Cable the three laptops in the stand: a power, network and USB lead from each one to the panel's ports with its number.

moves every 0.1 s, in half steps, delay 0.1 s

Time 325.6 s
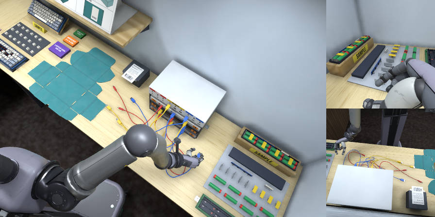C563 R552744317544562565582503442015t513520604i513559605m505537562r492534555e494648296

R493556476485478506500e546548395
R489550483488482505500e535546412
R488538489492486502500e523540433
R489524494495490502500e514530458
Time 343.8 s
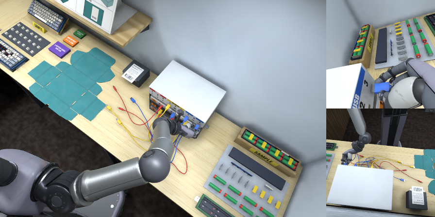C563 R551734349557545569561533428000t501544597i514561606m505538553r492536549e503658285

R503496531503510499500
R502496529503510499500
R503496527503510499500
R503496527503508499500
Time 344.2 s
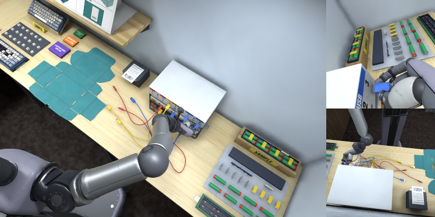C563 R551734349562545565556533424000t501544597i514561606m505538553r492536548e502658288

R506496526501508498500
hold
hold
hold
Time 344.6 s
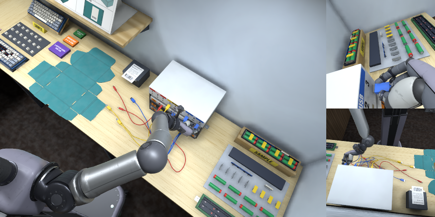C563 R551734349566545560551533420000t501544597i514561606m505538553r492536548e501658291

hold
R507498524
R508498523
R510498524
R513498523
hold
R513498523
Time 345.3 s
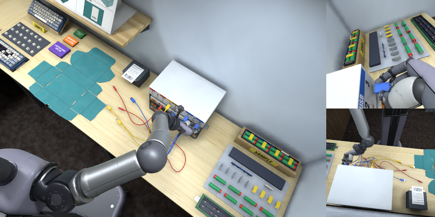C563 R551734349566545560550533420000t501544597i514561606m505538553r492536548e501659291

R514498524
hold
hold
hold
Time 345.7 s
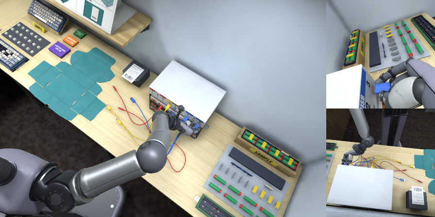C563 R552734350566545560550533420000t500544597i514560606m505538553r492536549e501659291

R513500523503494499500i511445462r500500498
R515500522
R515500522504492497500
R515500522502492496500
R515500522502490496500
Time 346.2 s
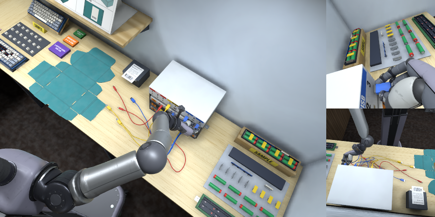C563 R552734350565545561552533421000t500544597i514560606m505538553r491537548e501659290

R517498523501490498500
hold
R515500522503494499500
hold
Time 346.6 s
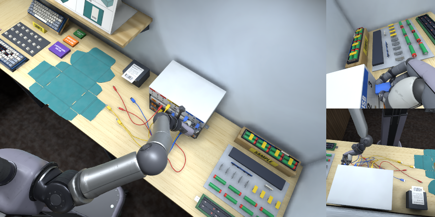C563 R552734350563545564554533423000t500543597i513560606m505538553r491537548e502659289

hold
hold
R507502504
R501502489t517528480i511447465
R501502487t515519489i508454476m500499502r500498500
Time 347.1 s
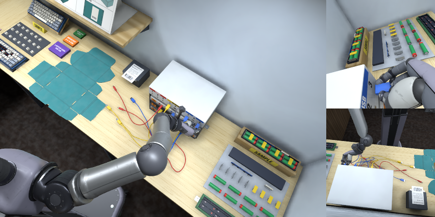C563 R552734350562545564555533423000t500543597i513560606m505538553r491537548e502659289

Rt512498502i502478494m500500504r500497504
Rt511482506i499499499m500499508r500498505
Rt512480505i498504499m500500505r500499505
Rt512482503i498505499m500500505r500500507
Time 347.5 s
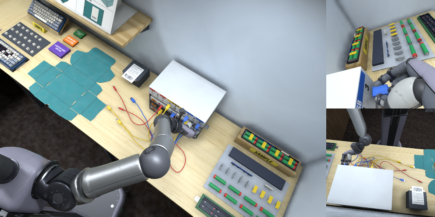C563 R553734348562544565556534424000t504534602i514555606m505538557r492534550e503658286

R498496504t511483502i498504499r500500506
Rt511484502i500502500r500500504
Rt510485502i501500500m500499501r499500500
Rt509486501r500500499
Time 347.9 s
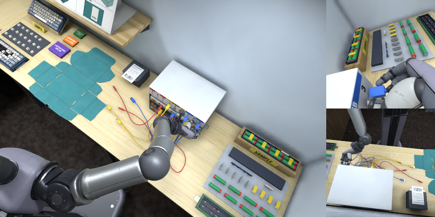C563 R552735347562544565556534424012t510524603i512559605m506538561r492534557e503658285

Rt509486501i500499500r500500498
R501490510
R501484507t508487502
R498476504t508488502
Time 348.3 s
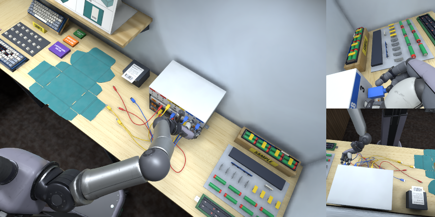C563 R552734347561544565556534424016t513520603i513559605m506537562r491534556e503658285

R494468499
R489460491
R484458484500498500500t503498501i500496500
R480472478495492502500t497504500i500495500
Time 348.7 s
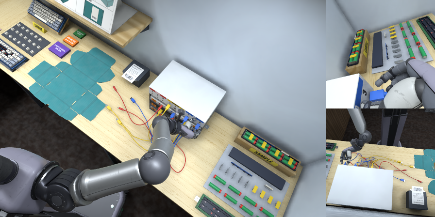C563 R551730346561544566556534425021t517514605i513559605m506537562r491534555e502656281

R474492472491482504500t494507500
R468508466485472506500t495507499i500495500
R461518463483464506500t498506499i501495500
R457522458478458506500t499506500i500495500
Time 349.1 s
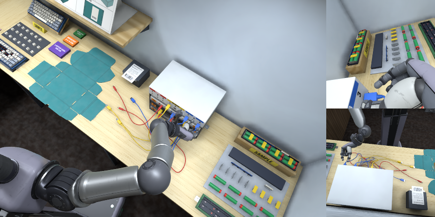C563 R547727342555548569562532428015t513517605i513554605m506537562r491534555e502653274

R453522456478456506500i501495500e477456471
R452522455477456504500t500504500i501495500e467438498
R452520455477456504500t500505500i501495500e461432517
R452520455477456501500t500506500i500495500e461440522
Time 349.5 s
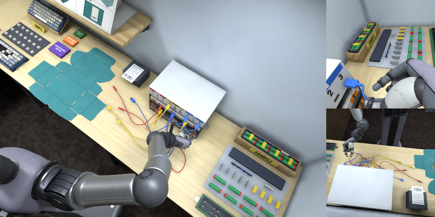C563 R540732335535558573577526442007t513523605i514548606m506537562r491534555e499647268

R453522453477456501500t500505500i500495500e464450524
R453522453478458499500t500505500e470460525
R453522456476458498500t500506500e475468525
R455524461477456496500e480478528
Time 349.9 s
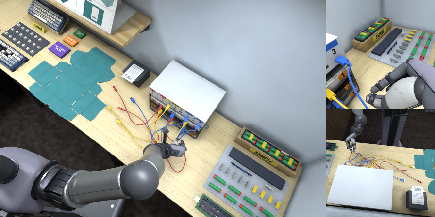C563 R532735328519566572589520458000t513528605i514544606m506537562r491534555e493638271

R456526464477456496500t500506499e484484530
R458526468478456495500t501506498i501496499e488492534
R459526471479456493500m500500498r500500498e493498528
R462528474480454491500m500500497e502506517
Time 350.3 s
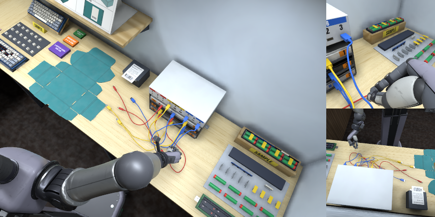C563 R525740321503575566597514479000t513532605i514542605m506537562r492534555e490635276

R464530478482454492500t500505499r500500497
R468532484482454492500m500500498
R470532488482456490500m500500498r500501498
R473534494482456488500t500505498
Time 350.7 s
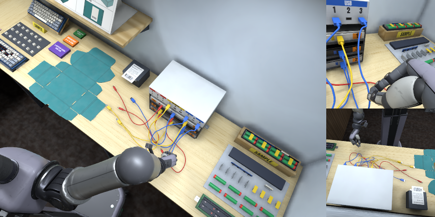C563 R518745317491583556600509504000t513533605i515541605m506537559r492534553e491636279

R478536499483456486500t500504498
R481538505484456487500
R486538508486458488500i500496499
R490532510488464489500
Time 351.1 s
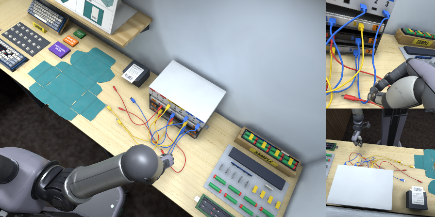C563 R513752315483589542595503532000t512533604i515542605m506537557r491535551e494640282

R494526511491472491500
R495516509494482494500i501497499
Rt501504499i501498499
hold
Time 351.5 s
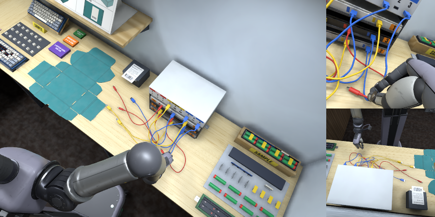C563 R512757317481592533588500548000t512532604i514541605m506537557r491535551e496644284

Ri500499499
Rt500503499m500500501
Ri500501500r500499501
hold
Rm500500501
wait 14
Rt500503499i500503501
Rt500494501i499514503
Rt499477502i497532503m500500501r500500501
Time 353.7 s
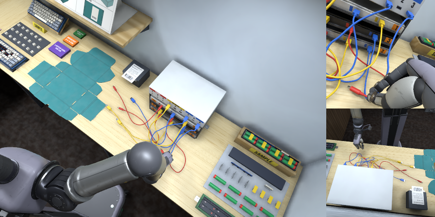C563 R512757317481593532587500549000t512531605i515540604m506537559r492534552e496644285

Rt500466501i498541501m500500503r500500502
Rt500463498i499539497r500500503
hold
Ri500513496
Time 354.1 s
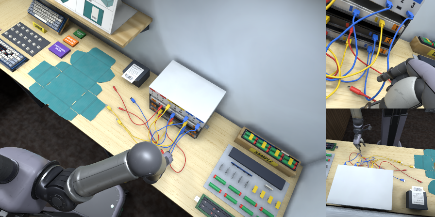C563 R512757317481593532587500549042t512502606i513576607m506537561r492534554e496644285

hold
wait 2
Ri500503499
hold
hold
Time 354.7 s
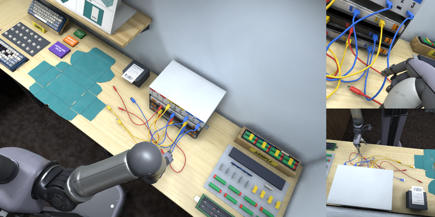C563 R512757317481593532587500549060t512489603i513586605m506537562r491534555e496644285

hold
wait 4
R488486500496498495500t501505502i500497501
R483482502490498492500t501510499i500491499
R490510515488498493500t501515494i500488494
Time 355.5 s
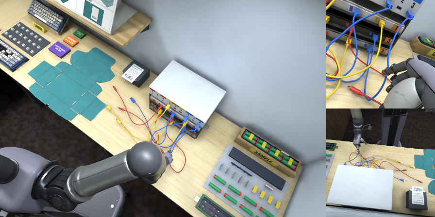C563 R512757317482593532587500550060t512490603i513588604m506537562r491534555e496644285

R503552531489498494500t500514489i500488489
R517584539493498496500t500512487i500489487
R523594540495498497500t500512492i500490492
R523584533t501511496i501489496
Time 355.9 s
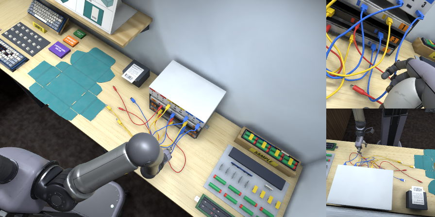C563 R512763320485595526586500551035t513507595i513572595m506537562r491534555e496649293

R515568527t501510498i501490499
R508550518t500504499i500495500
R505536512i500495500
R501528507t500499500
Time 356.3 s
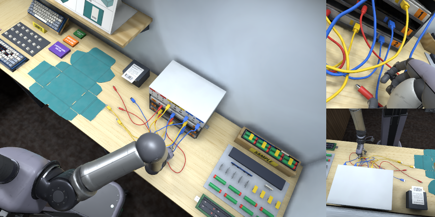C563 R515776325485596525586500551017t514518590i514560591m506537562r491534555e499661297

R500526504t500501500i500497500
R498524504t500503500
R496522503t500504500i500499500
R496516503t501505499i501494498r500500499
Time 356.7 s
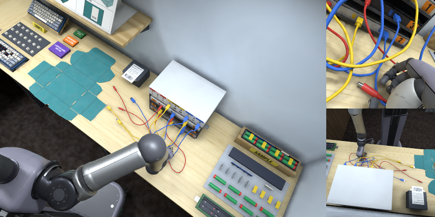C563 R516781326485596525586500551015t514519590i514557592m506537562r491534555e500666298

Rt501502500i500499500r500499500
Rt501505498i501494498r500500499
Rt500500501i499503501r500500501
R498498499
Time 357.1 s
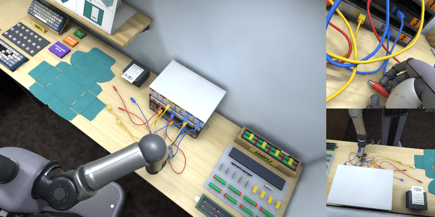C563 R516783327485596525586500551010t514523590i515554591m506537562r491534555e501668299

Rt500498501i499505501
Ri500502500
hold
R498496499i500499500
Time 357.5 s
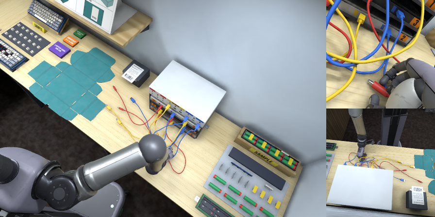C563 R516783327485596525586500551011t514523591i514557592m506537562r491534556e501668299

hold
R498496499
R498496499
hold
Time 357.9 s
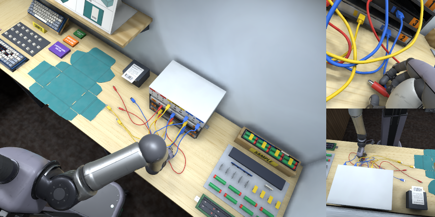C563 R516782327485596525586500551011t514522590i514556592m506537562r491534556e501668299

hold
hold
hold
R501496498498510499500
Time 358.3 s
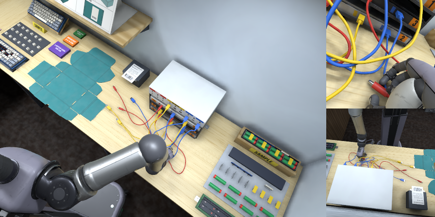C563 R516782326485596525586500551011t514522590i514556592m506537562r491534556e501667299

R503494495496518498500
R505494491495522497500
R505496491495520497500
R502498492496514498500
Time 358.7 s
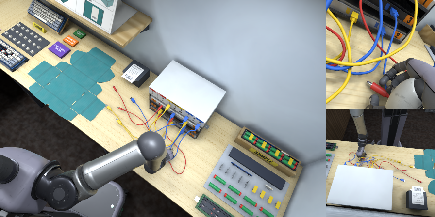C563 R517782326488596524590500543011t514522590i514556592m506537562r491534556e499667301

hold
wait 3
R500498500
R502500501t500504500i500496500
Rt500505500i501495500
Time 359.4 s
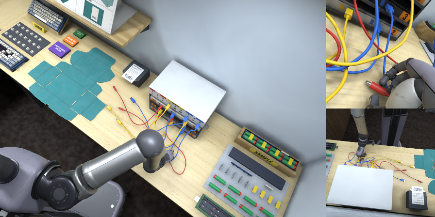C563 R517782325490597523592500539011t514522590i514556592m506537562r491534556e499666302

Ri501495500
Ri501495500
Ri500495500
Rt500501500i500495500
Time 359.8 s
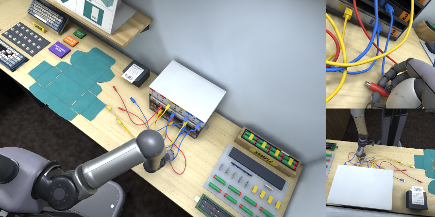C563 R518782325490597524592500539004t515527591i515551592m506537562r491534556e499666302

Rt500502500i500495500
Rt500503500i501495500
Rt500500499i500499499
Rt500506497i501493496m500500499r500500499
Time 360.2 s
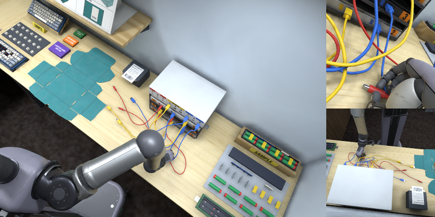C563 R518782325490597524592500539001t515528591i515547593m506537562r491534556e499666302

Rt501511494i502489493m500500497r500500497
Rt502514493i503486492
Rt502512494i503488493m500500497
Rt501508497i501491495m500500497r500500498
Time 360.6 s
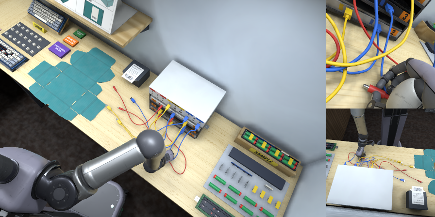C563 R517782325490597524592500539001t515528590i516547593m506537560r491534554e499666302

R497498501t500507497i501492495r500500498
R496492503m500500497r500500498
R494486506r500500498
R489480508m500500498r500500498
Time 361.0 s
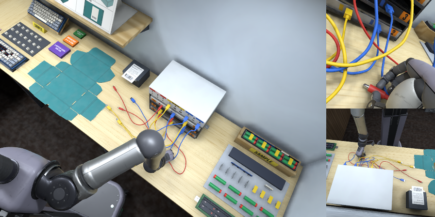C563 R517781325490597524592500539001t515528591i515547593m506537557r491534551e499666302

R481476505m500500498r500500498
R464476499
R448480490m500501498r500501498
R434484482
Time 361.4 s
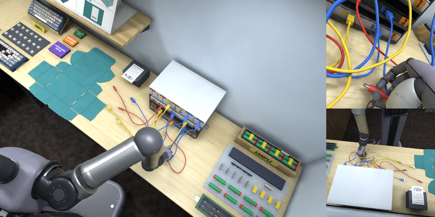C563 R515778326490597524592500539001t515528591i515547593m506537554r492534549e497663303

R427488478
R428492477
R436494479r500501499
R454496484t501508496i502491495
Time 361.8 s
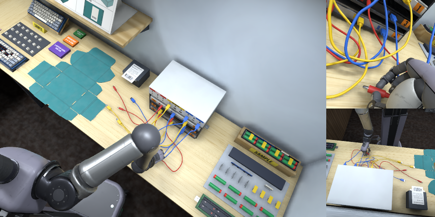C563 R505776323490597524592500539001t514528591i515547593m506538553r491535548e495661305

Rt501507497i502492496r500501499
hold
hold
hold
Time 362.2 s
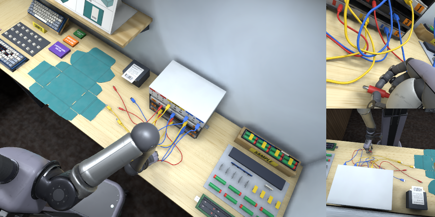C563 R498776321490597523592500539001t514528591i516547593m506538553r491536547e495662306

hold
hold
hold
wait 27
R474498511504510500500
